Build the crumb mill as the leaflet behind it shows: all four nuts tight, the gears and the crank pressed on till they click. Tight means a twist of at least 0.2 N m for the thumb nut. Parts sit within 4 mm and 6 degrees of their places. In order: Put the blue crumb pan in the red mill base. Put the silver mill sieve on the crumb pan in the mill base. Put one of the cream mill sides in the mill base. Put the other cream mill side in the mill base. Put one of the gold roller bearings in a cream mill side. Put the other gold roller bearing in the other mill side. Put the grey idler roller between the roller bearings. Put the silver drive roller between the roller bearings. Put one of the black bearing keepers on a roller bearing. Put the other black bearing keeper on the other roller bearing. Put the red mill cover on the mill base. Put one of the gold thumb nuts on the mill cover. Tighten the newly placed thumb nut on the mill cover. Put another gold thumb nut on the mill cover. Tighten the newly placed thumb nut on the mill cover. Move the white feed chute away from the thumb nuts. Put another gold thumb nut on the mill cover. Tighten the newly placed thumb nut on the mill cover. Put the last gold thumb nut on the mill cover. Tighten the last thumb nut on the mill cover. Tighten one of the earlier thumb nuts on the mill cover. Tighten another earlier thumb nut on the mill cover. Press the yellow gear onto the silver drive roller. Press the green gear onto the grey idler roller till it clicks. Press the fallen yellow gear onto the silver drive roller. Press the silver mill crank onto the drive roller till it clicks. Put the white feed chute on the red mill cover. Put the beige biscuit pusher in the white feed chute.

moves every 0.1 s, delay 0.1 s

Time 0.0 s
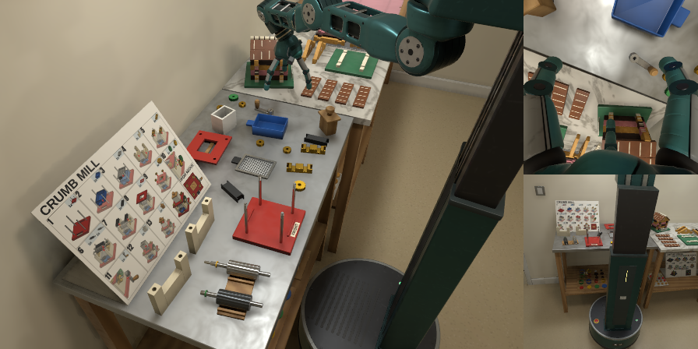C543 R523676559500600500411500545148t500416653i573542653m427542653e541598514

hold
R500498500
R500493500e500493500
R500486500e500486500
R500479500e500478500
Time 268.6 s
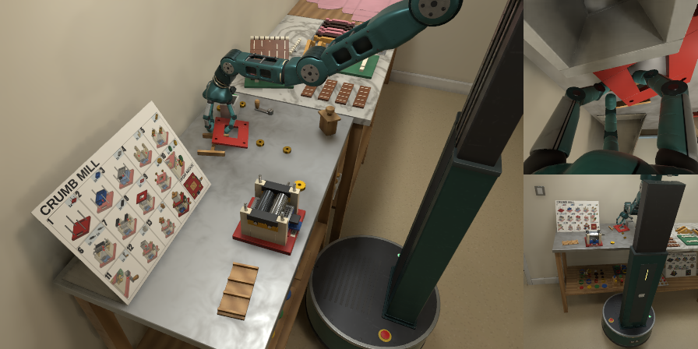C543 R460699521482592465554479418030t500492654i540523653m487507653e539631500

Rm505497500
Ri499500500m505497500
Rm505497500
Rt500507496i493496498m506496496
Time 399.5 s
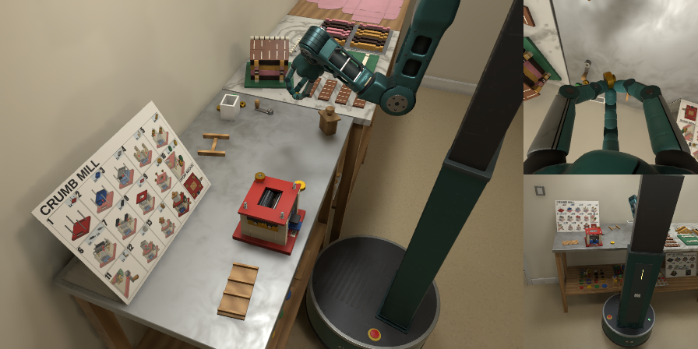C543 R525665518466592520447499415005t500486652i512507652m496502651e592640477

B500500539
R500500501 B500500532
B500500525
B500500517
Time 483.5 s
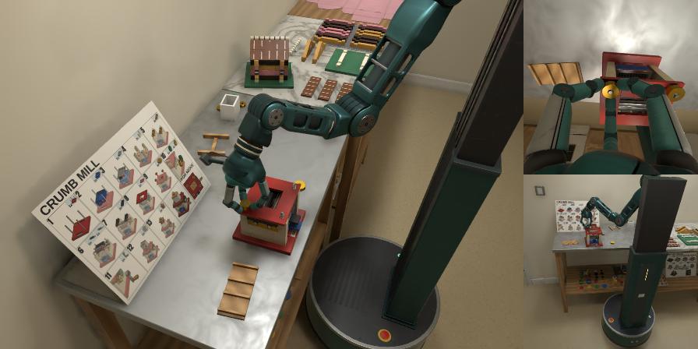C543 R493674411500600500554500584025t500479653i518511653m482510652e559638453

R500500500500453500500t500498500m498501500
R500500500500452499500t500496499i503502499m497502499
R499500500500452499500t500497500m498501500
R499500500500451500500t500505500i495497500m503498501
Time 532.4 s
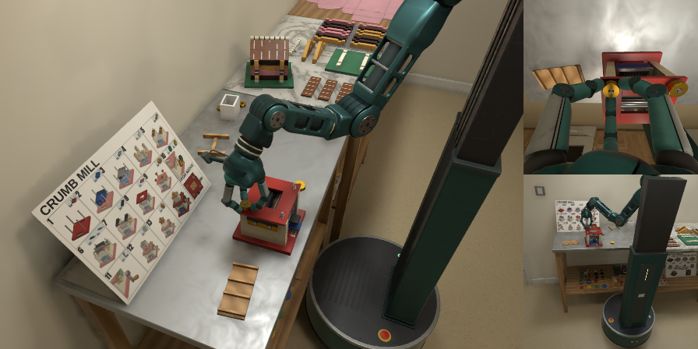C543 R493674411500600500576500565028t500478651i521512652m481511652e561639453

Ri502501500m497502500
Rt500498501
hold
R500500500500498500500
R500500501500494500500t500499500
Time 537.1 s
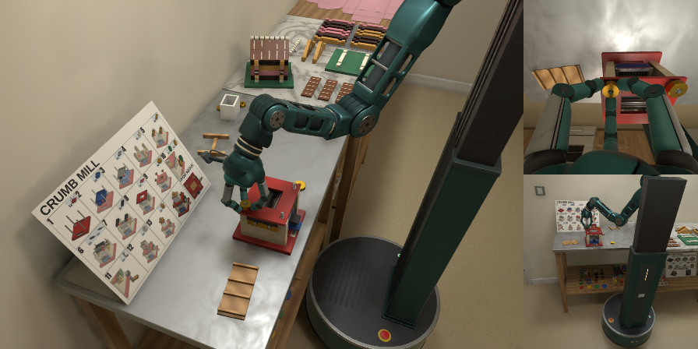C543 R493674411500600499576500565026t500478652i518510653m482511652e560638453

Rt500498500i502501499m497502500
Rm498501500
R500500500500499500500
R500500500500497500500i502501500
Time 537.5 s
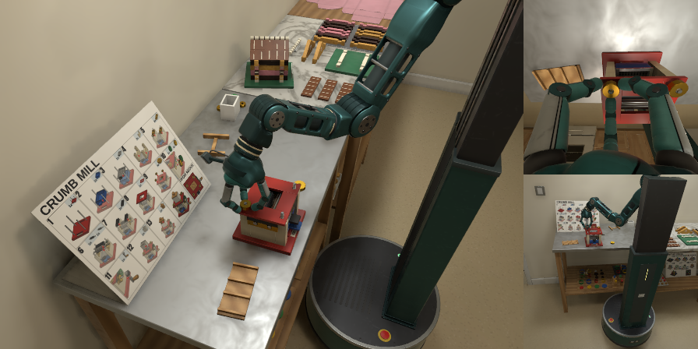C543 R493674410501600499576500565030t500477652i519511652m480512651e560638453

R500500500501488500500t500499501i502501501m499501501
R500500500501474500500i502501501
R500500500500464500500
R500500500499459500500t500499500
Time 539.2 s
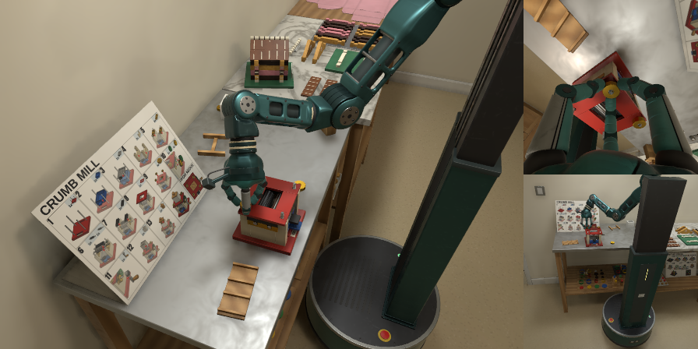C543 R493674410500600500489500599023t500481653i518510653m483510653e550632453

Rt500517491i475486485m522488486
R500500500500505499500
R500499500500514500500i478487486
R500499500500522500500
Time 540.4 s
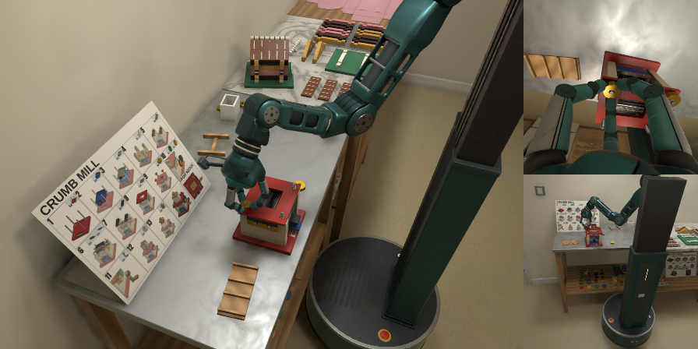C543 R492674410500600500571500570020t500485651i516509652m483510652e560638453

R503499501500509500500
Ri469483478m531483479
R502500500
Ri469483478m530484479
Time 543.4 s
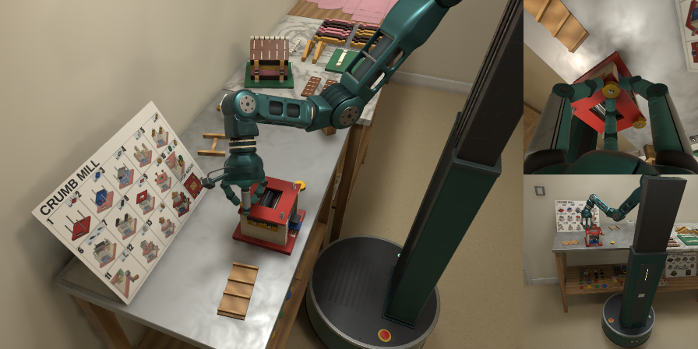C543 R493674411500600500489500599025t500480653i519511653m482510653e550632453

Rt500506500i495497500m501499500
Rt500501500i499499500m502499499
R500501500t500509495i488493493m514492492
Rt500517491i479488487m523487486
R500500500500505500500t500518490i478488486m524486485
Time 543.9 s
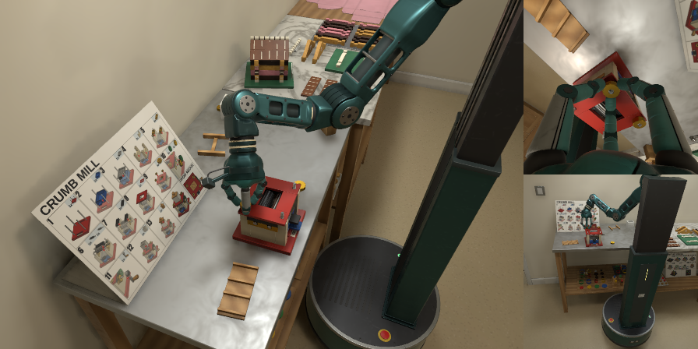C543 R493674410500600500489500599021t500482653i517510653m483510653e550632453

R500500500500514500500m523487486
R500500500500522500500i479488487
R500500500500527500500t500519490i476487485m525485484
R500500500500529500500t500521488i473485482m528484481
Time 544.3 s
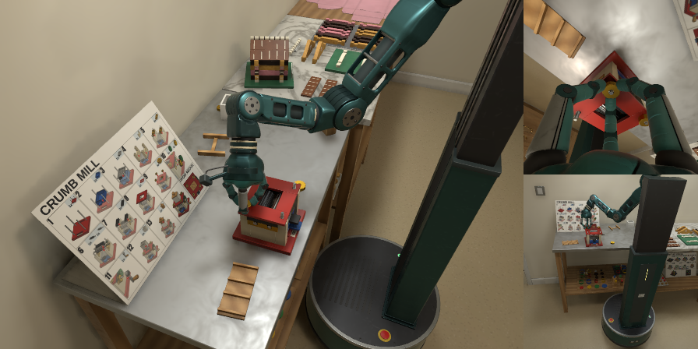C543 R493674410500600500518500598020t500484652i517510652m484509652e554635454

R500500501500529500500t500522487i470483478m531482478
R501500502500529500500t500521488
R501499501500530501500i470483479
R500499501501528501500m530483479
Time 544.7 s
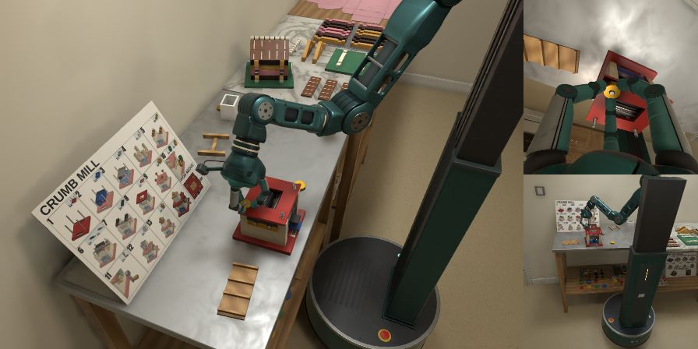C543 R493674410501600500553500585020t500483652i516509652m484509652e559638453

R500500500500525500500
R501500501500518500500
hold
hold
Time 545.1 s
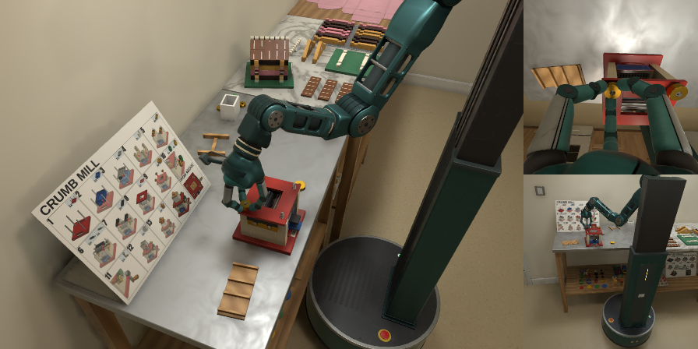C543 R492674410500600499576500565020t500485651i517510652m483510653e560638453

R502500501i469483479m531483478
Ri469484479m531483478
Ri469484479m531483478
Ri469484478m531483478
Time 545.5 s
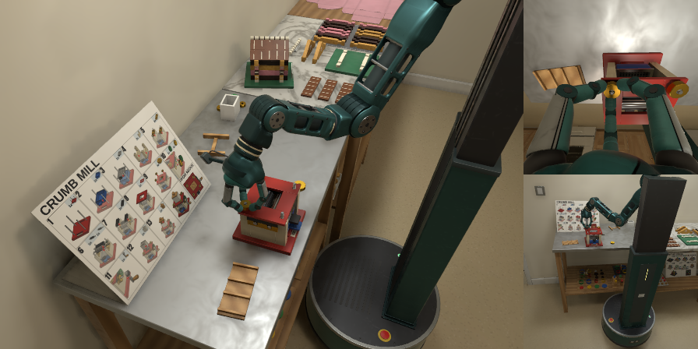C543 R493674410500600500576500565020t500483652i517510652m484509653e561639453

Rt500511495i483491491m517491491
Rt500501500i499500500m501500500
Rt500499500i501500500m499500500
Rt500499499i501501500m499501500
Rt500499499i501501500m498501500
Rt500499499i502501499
R500500500500501500500t500496500i503502500m496502500
Rt500495501
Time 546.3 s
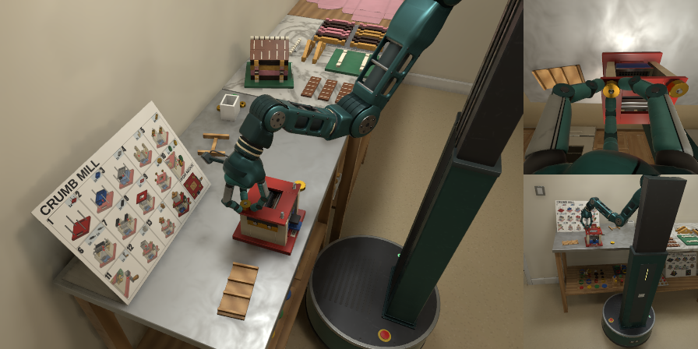C543 R493674410500600500576500565027t500480652i520511652m481511653e561639453

Ri501501500
hold
hold
hold
R500489501t500495500i505503500m496503500
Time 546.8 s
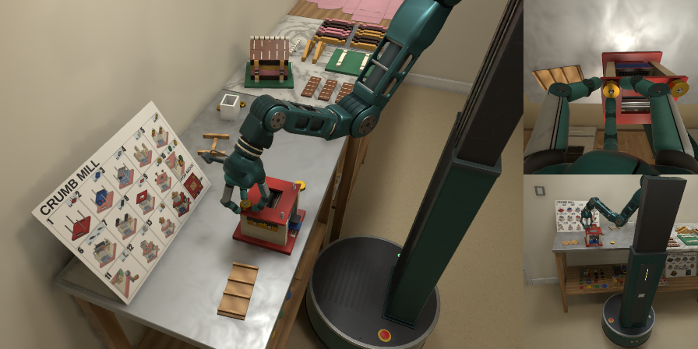C543 R493674410500600500577500564033t500475653i521512652m478512653e561639453

R499480504t500489500i510506501m491505500
R494482517501501498500t500485500i514508501m487508500
R489490532503503497500t500484500i514508500m485508500
R486495543503504496500
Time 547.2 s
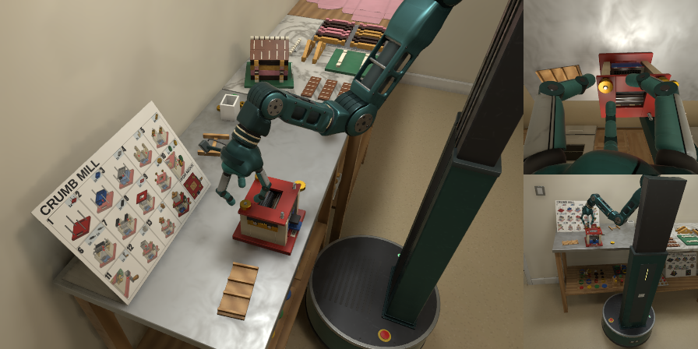C543 R491667418502600502578498563063t500460653i534520653m466520653e557637454

R485497549502504496500
R487499552502504497500
R489501553502504497500
R491503552501504497500
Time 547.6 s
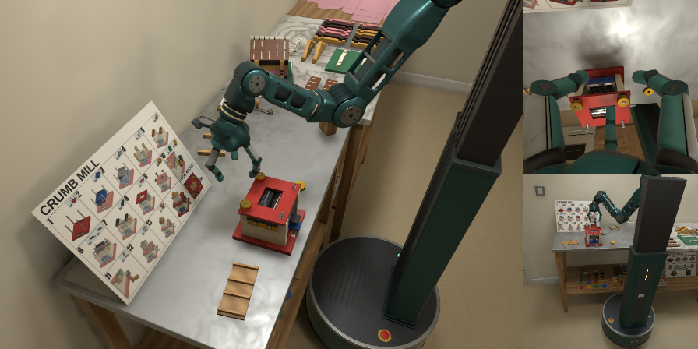C543 R484667443508600504582491557075t500454653i539523653m460523653e553636462

R492504552501504498500
R492505553501504499500
R493506553500503499500
R495507553500503500500
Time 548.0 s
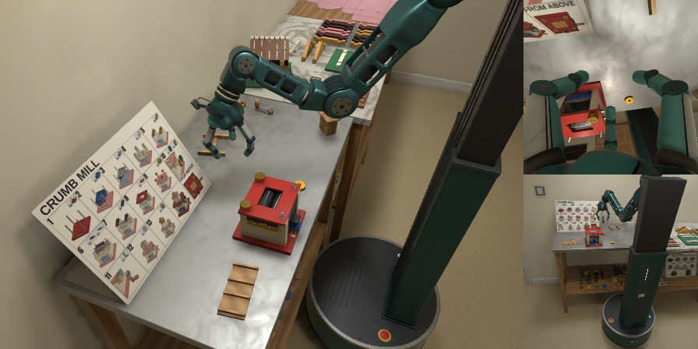C543 R481669463510599504584490553075t500454653i539523653m460523653e551636472

R496507553500504501500
R496509552500504502500
R495510552500503503500
R495510552501504504500
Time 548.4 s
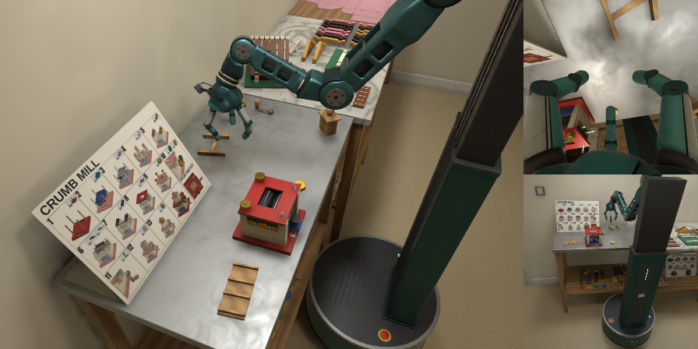C543 R479673486507600502587492549075t500454653i539523653m460523653e551636482

R495510552502504505500
R496510552502504506500
R496509552503505507500
R495508552504505508500
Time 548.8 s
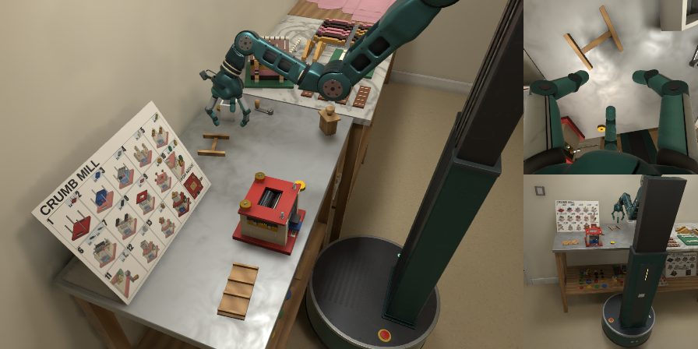C543 R477677509499600505591499542075t500454653i539523653m460523653e553635491

R495508551505505508500
R496506549507505507500
R497505545507504506500
R497503541507503506500
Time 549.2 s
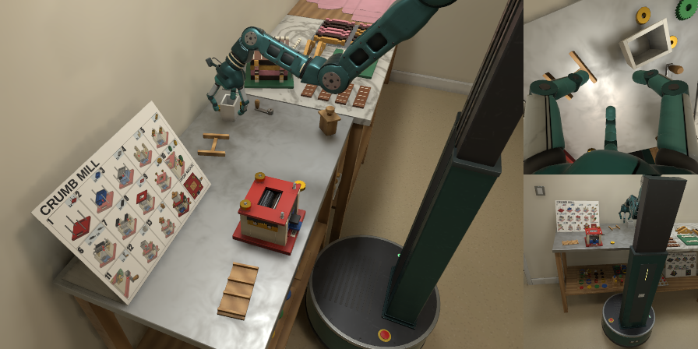C543 R474680530489599513593505536075t500454653i539523653m460523653e554634498

R497502537507503505500
R498501531506503504500
R499501525506503503500
R500503519505502502500
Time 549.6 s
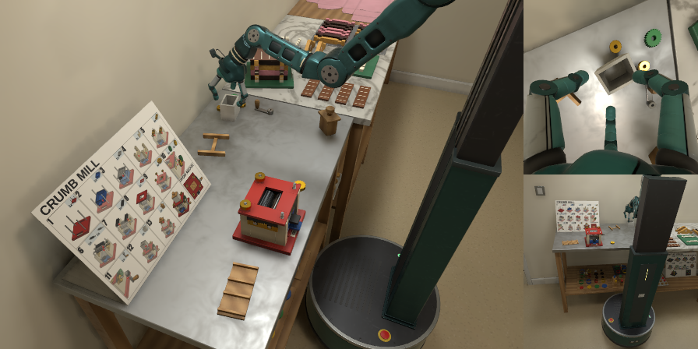C543 R473681546484596524594508532075t500454653i539523653m460523653e554632502

R500504513503501501500
R499503507
hold
hold
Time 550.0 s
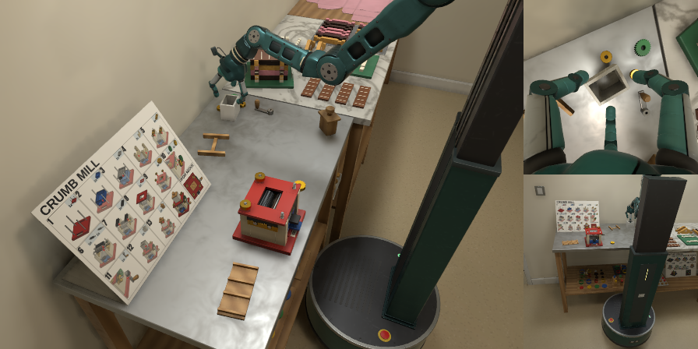C543 R473682549484595525594508532075t500454653i539523653m460523653e554632503

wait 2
R501508499501500500500
R501516499501500501500
R500519499
R500516500
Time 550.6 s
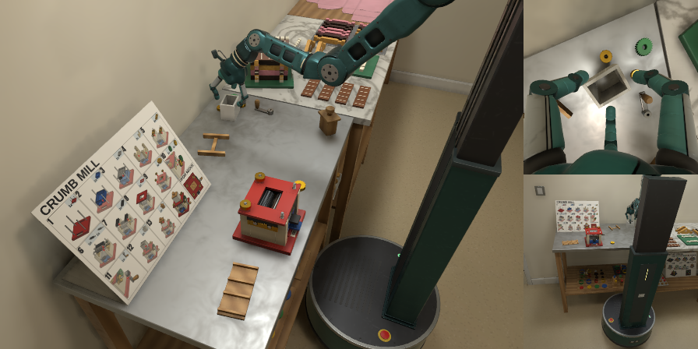C543 R473687548483595526594508532075t500454653i539523653m460523653e555632502

R500513500
R500511500
hold
hold
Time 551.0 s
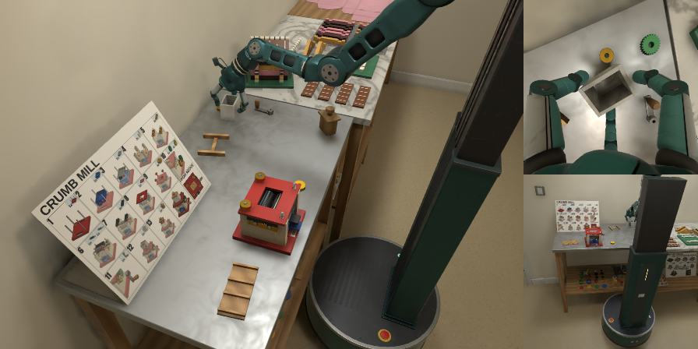C543 R473692548483595526594508532075t500454653i539523653m460523653e554632502

R500500499
Rt500505500i496497500m505497500
R500500500
Rt500505500i496497500
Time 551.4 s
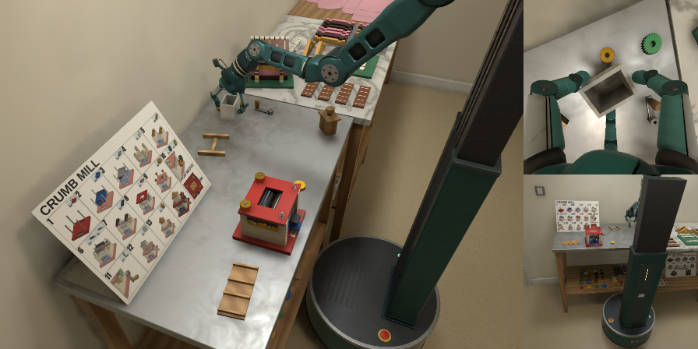C543 R473692548483595526594508532068t500458653i537521653m463521653e554632502

Rt500506500i495497500m505497500
Rt500506500m505497500
Rt500501500i500500499m502499500
Rt500505498i494497498m506497498
Rt500509497i488493497m511493496
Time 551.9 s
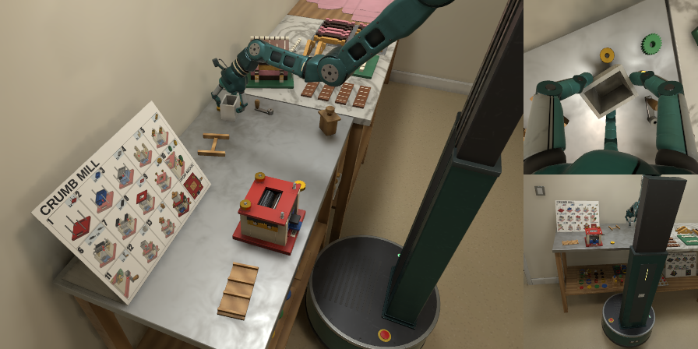C543 R473692548483595526594508532063t500460653i535520653m466520653e554632502

Rt500513497i484491496m515491495
Rt500512497i486492496
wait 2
R500499500
R500497500
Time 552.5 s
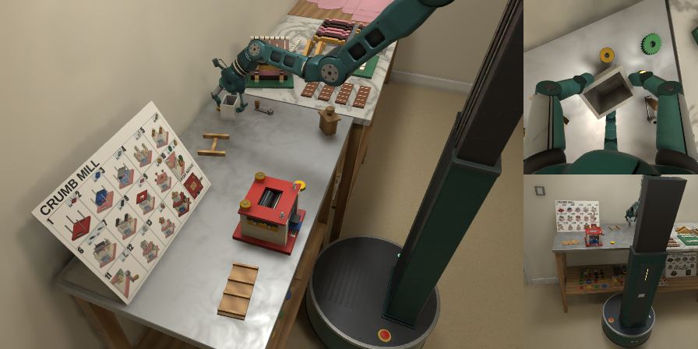C543 R473692548483595526594508532059t500462652i533519652m467519652e554632502

R500492500
R500487500
R500480500
R500473500
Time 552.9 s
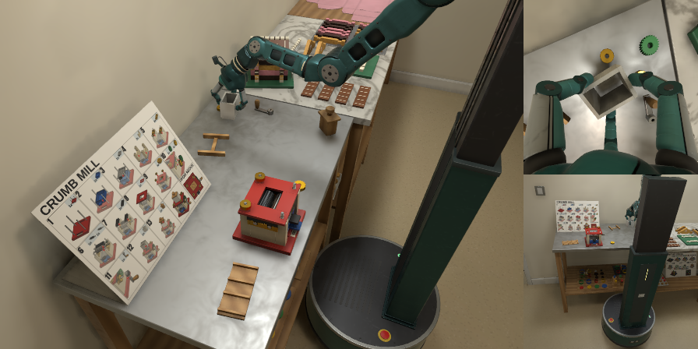C543 R473687548483595526594508532059t500462652i533519652m467519652e555633502

R505471492
R515476479
R524485468
R528493462
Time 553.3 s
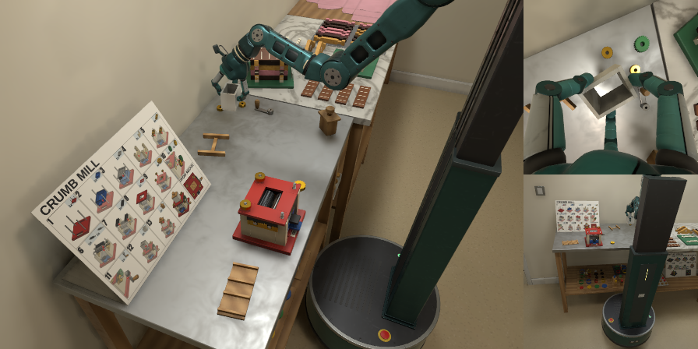C543 R477677542482595526594509532059t500462652i533519652m467519652e560638497

R529499460
R529504460
R527507462
R525509465
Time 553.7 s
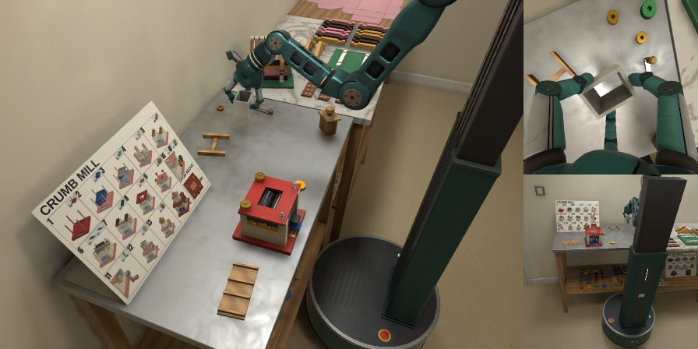C543 R490677525482595527594509532059t500462652i532519652m467519652e574646486

R523510469
R520511473
R516511477
R513512482
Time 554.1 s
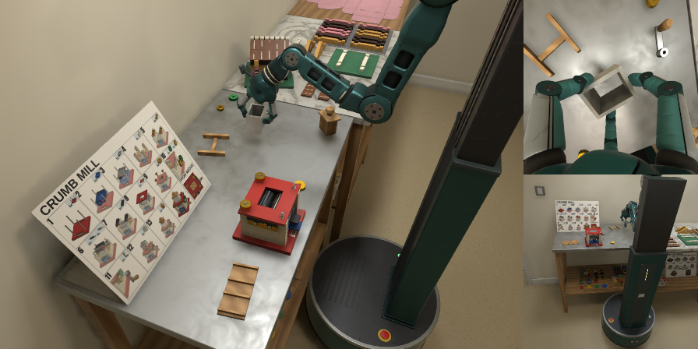C543 R500682511483595526594508532059t500462652i532519652m467519652e585649479

R510513487
R506512492
R503509496
Rm514491496
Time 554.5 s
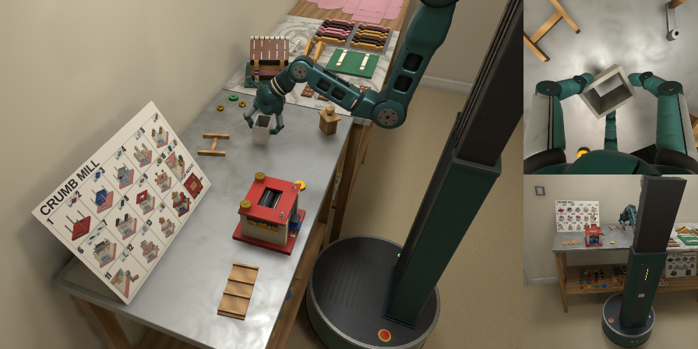C543 R503686507483595526594508532059t500462652i532519652m467519652e590650476

Rm514491496
Rm513491496
Rm513491496
Ri488492497m513491495
Rm513490495
Rm513490496
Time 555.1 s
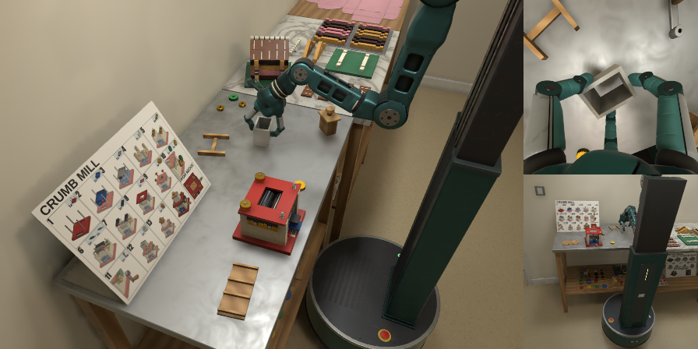C543 R503687507483595526594508532059t500462652i532519652m468519652e590650476

Rm513490496
R500503500m513490496
R500509500i488492496m513490495
R500513500i488492496m513490495
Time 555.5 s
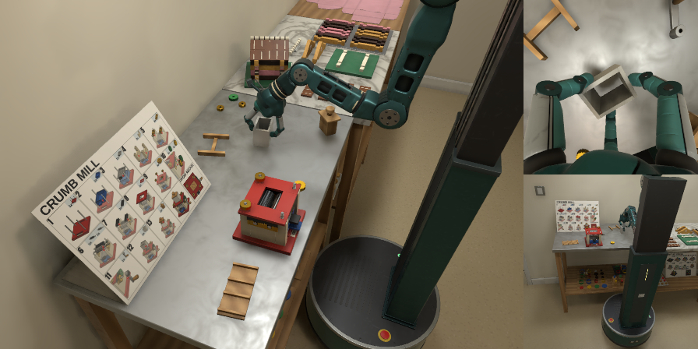C543 R503689507483595526594508532059t500462652i532519652m468519652e591650476

R500511500m513490496
R500507499i488492497m513490496
Ri488492497m513490496
Ri488492497m513490496
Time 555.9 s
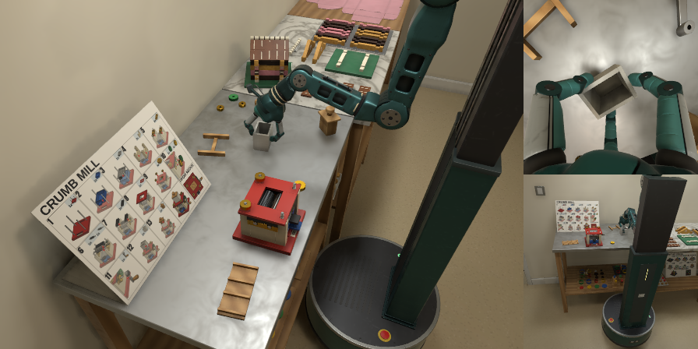C543 R503692507483595526594508532059t500462652i533519652m468519652e591650476

Ri488492496m513490495
R500501500i488492496m513490495
Ri488492496m513490495
Ri488492496m512490496
Rt500506498i494496498m506495498
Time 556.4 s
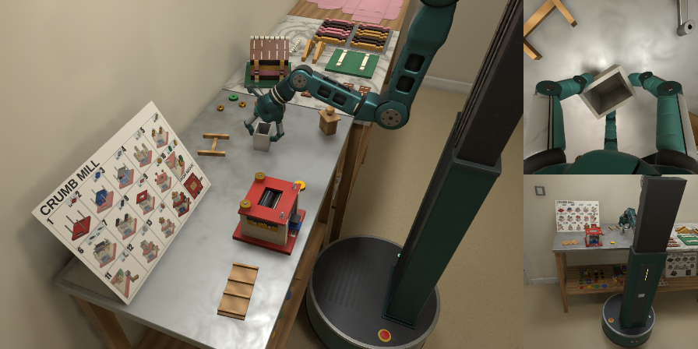C543 R503692507483595526594508532060t500461652i533519652m467519652e591650476

Rt500501500i500500501m500500501
Rt500499500i501500500m499500500
Rt500499500i501501500m499501500
Rt500498500i502501500m498501500
Rt500498500i502501500m498501500
Rt500497500i502501500m498501500
Rt500498500
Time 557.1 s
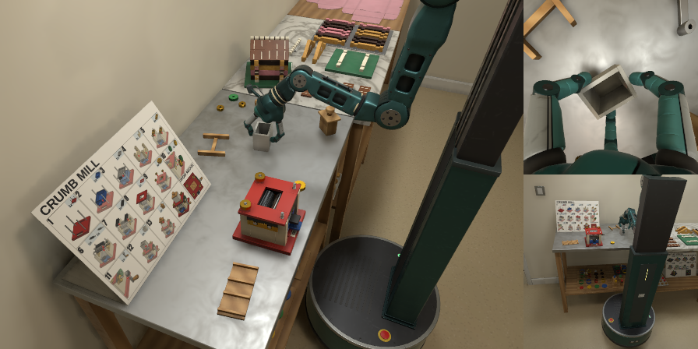C543 R503692507483595526594508532067t500457653i536521653m464521652e591650476

Rt500499500i502501500m498501500
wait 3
R500490500
R500480501
R498475504498503499500
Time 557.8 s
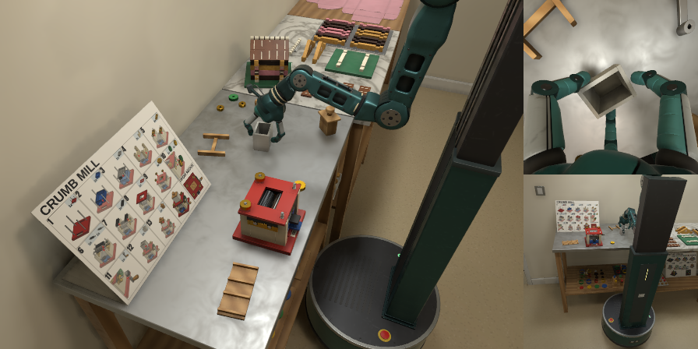C543 R503689507483595526594508532070t500457653i537521653m463521652e591650476

R496474510497506498500t500503500i498499500m502499500
R491475523496508497500t500509500i493496500m507496500
R486477536495510497500t500512500i490494500m510494500
R484481543494511497500t500512500i489494500m510494500
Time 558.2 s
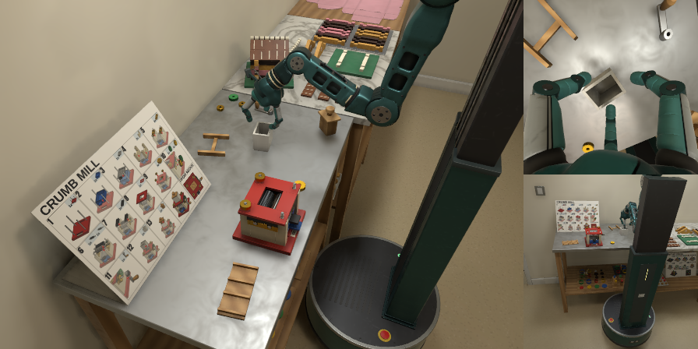C543 R501678514488597523597507523060t500462653i533519653m467519652e579647482

R483484546494510497500t500503499i497498499m503498499
R483486547494510497500t500506498i492495497m508495497
R483488547495510498500t500502500i497499500m503498500
R483491547495509499500t500504499i496498499m504498499
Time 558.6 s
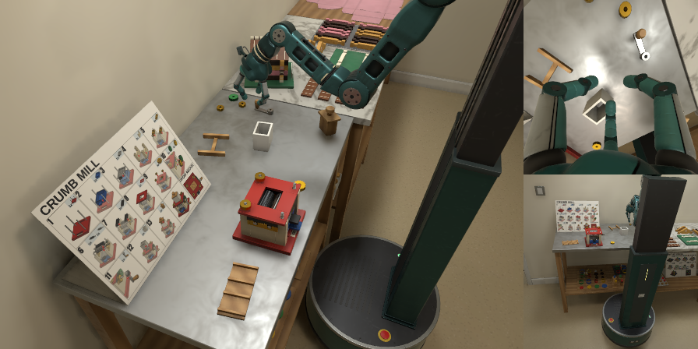C543 R493672534495599515600504506040t500472651i524514651m476514651e564640496

R482493547495509499500t500506498i493496498m507496498
R483496546495510499500t500500501i500500501m500500501
R484500543495511499500t500502500i497498499m503498499
R488507535495511500500t500496502i504502502m496502502
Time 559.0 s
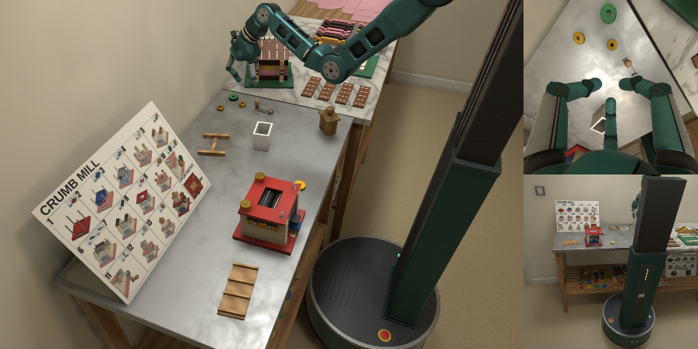C543 R486670554499600507600501491032t500475651i521512651m479512651e552627510

R491512525495510500500
R495509513497506500500
Rm498501501
hold
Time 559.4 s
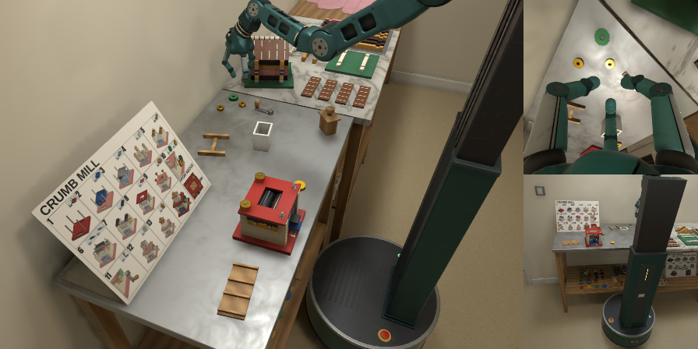C543 R482673563501600500598499480038t500472653i523513652m477513652e549620516

hold
hold
hold
R499501500
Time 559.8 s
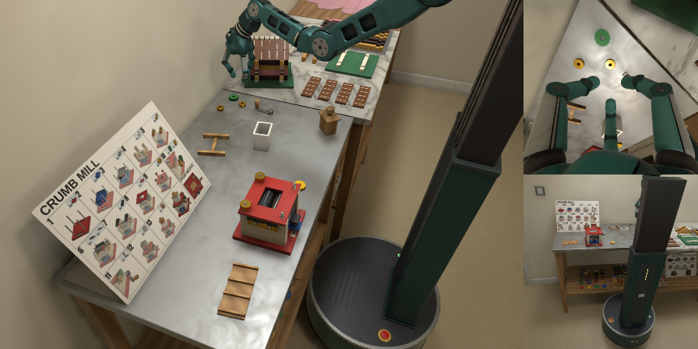C543 R482673563500600500598500480039t500472653i523514652m476514653e549621516

hold
hold
hold
R500502500
R500508500e501509500
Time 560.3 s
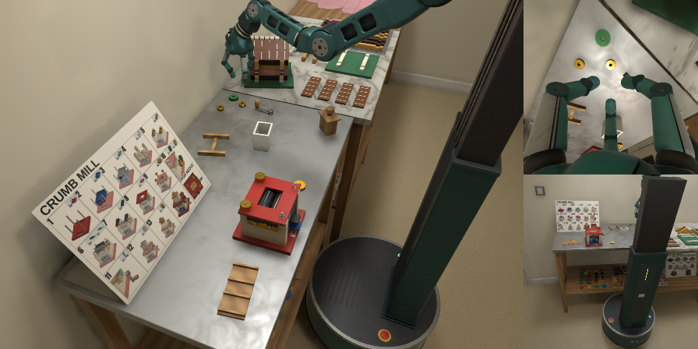C543 R482674563500600501598500480039t500472653i523514652m476514653e549621516

R500516500e501518500
R500523500e501523500
R500526500e501523500
R500526500e501522500
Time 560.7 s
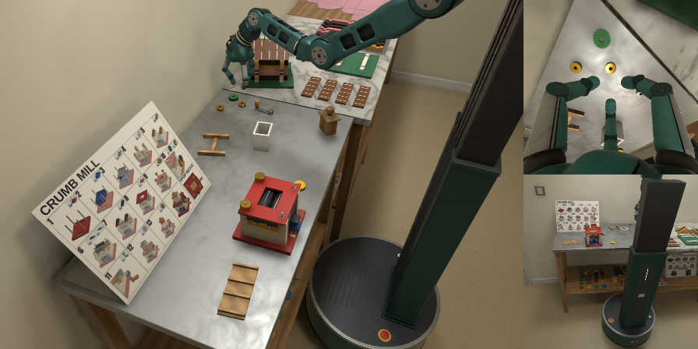C543 R482683563500600501598500480039t500472653i523514652m476514653e549629516

R500523500e501521500
R500520500e500521500
R500517500e500521500
R500511500e500518500
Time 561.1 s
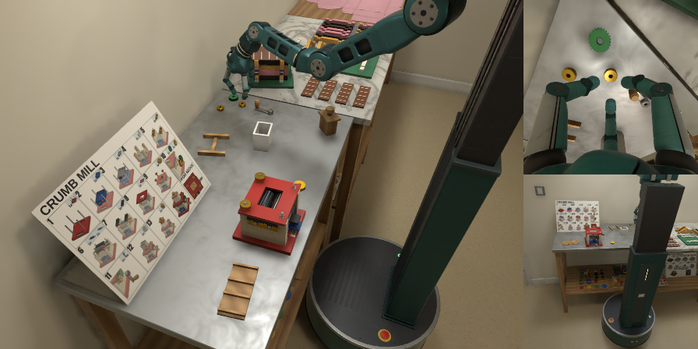C543 R482692563500600501598500480039t500472653i523514652m476514653e549639516

hold
hold
hold
hold
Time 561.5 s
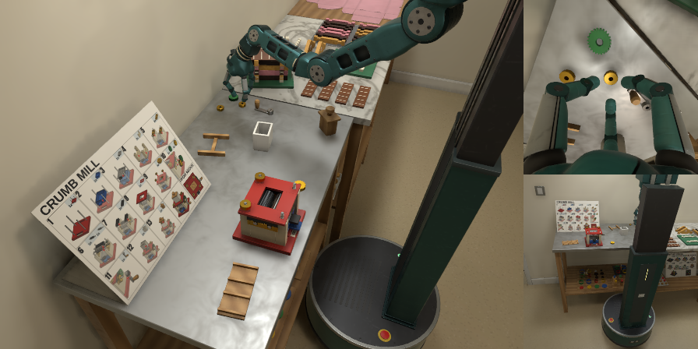C543 R482693563500600501598500480039t500472653i523514652m476514653e549641516

hold
R500501500
hold
hold
hold
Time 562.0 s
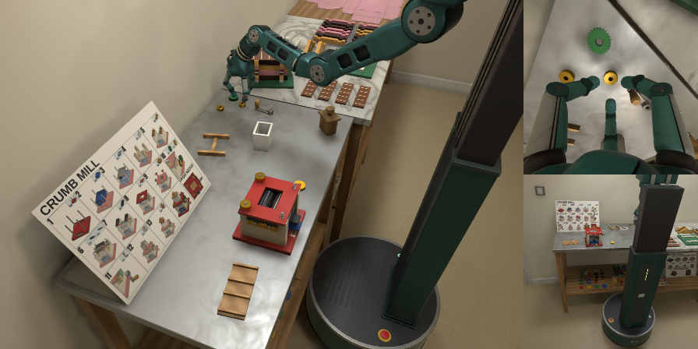C543 R482693563500600501598500480039t500472653i523514652m476514653e549641516

hold
R501508500
R501516500499500501500
R501518500
R500516501
